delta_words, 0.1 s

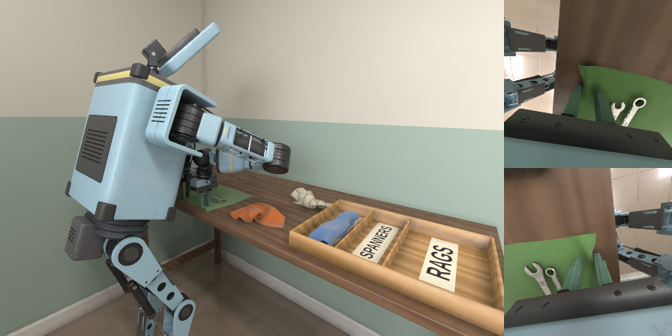R -194 393 989, -1 100 0, -65 0 -76, 24. L -309 393 1097, 1 100 -1, 66 0 75, 24. Base. Camera 1246, 0 22 97, 100 -2 0

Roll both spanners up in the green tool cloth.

R right 2 down 2 away 2 tipaway 0 close 6 L right 2 down 2 away 2 tipaway 0 close 6 B500500500
